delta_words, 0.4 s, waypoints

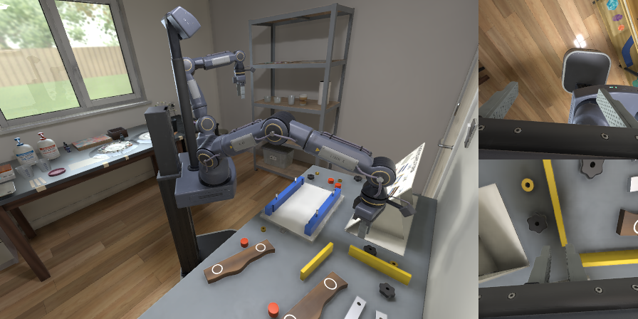R 368 539 515, -1 100 0, -78 -1 -63, 20. L -4 239 1402, 0 100 0, 21 0 -98, 110. Base. Camera 653, -3 44 90, 100 6 0

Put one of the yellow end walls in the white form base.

R right 15 down 46 near 27 ccw 7 L right 0 B500500500
